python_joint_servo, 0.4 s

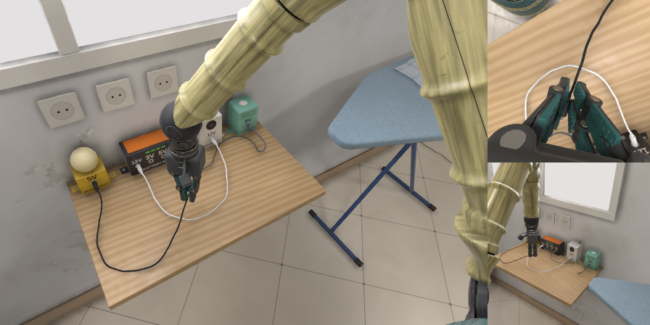R joints 142 8 10 110 -22 -35 85, 703 -189 90, 0 -1 -100, 89 46 -1, 10. Torso joints 507. Camera 314 155 752, 38 -57 -73, -80 -60 6
arm.servo_j([2.473, 0.134, 0.174, 1.920, -0.390, -0.611, 1.479])
arm.gripper.move(0.010)
torso.move(0.507)

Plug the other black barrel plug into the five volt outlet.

arm.servo_j([2.357, 0.259, 0.250, 1.742, -0.573, -0.727, 1.095])
arm.gripper.move(0.000)
torso.move(0.509)
